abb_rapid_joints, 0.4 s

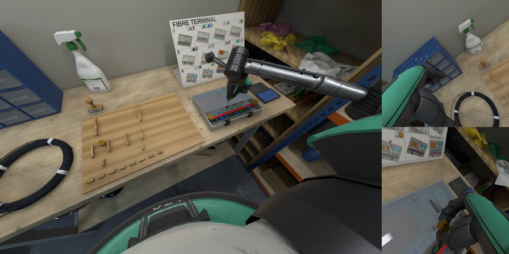R joints 63 67 -67 119 41 -101 105, 456 -331 983, 2 0 -100, 51 -86 1, 18, tips 15 30 124, 24 61 125, 7 64 125, -10 42 58, -21 41 53. L joints 94 86 -40 116 89 -106 37, 361 378 1301, 0 -1 -100, -99 -16 0, 96, tips 15 12 123, 21 -106 124, 4 -106 125, -13 -107 122, -28 -104 102. Torso joints 317. Base. Head -18 52. Camera 96 -22 1362, 54 -19 -82, -30 -95 2
T_ROB_R: MoveAbsJ [62.7,67.4,-67.0,119.2,41.3,-101.0,105.1], vmax, fine, tool0;
T_ROB_R: g_MoveTo 17.6;
T_ROB_R: Set_thumb [14.9,30.1,124.1];
T_ROB_R: Set_index [23.5,61.5,125.1];
T_ROB_R: Set_middle [6.8,63.8,125.3];
T_ROB_R: Set_ring [-9.9,41.7,57.8];
T_ROB_R: Set_little [-21.3,40.7,52.6];
T_ROB_L: MoveAbsJ [93.6,85.7,-40.4,116.4,88.9,-105.7,36.6], vmax, fine, tool0;
T_ROB_L: g_MoveTo 96.0;
T_ROB_L: Set_thumb [15.1,12.0,123.1];
T_ROB_L: Set_index [21.1,-105.7,124.2];
T_ROB_L: Set_middle [4.0,-106.2,125.3];
T_ROB_L: Set_ring [-12.5,-106.9,121.5];
T_ROB_L: Set_little [-28.1,-104.4,102.2];
Set_torso [316.8];
Set_base [0.0,0.0,0.0];
Set_head [-17.6,51.9];

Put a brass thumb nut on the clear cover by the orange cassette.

T_ROB_R: MoveAbsJ [62.8,66.7,-67.1,118.4,41.1,-101.3,105.3], vmax, fine, tool0;
T_ROB_R: g_MoveTo 1.9;
T_ROB_R: Set_thumb [16.0,41.3,121.2];
T_ROB_R: Set_index [22.5,54.3,123.2];
T_ROB_R: Set_middle [5.8,57.8,123.3];
T_ROB_R: Set_ring [-10.7,42.7,56.9];
T_ROB_R: Set_little [-21.3,41.5,51.7];
Set_base [0.0,-0.1,0.0];
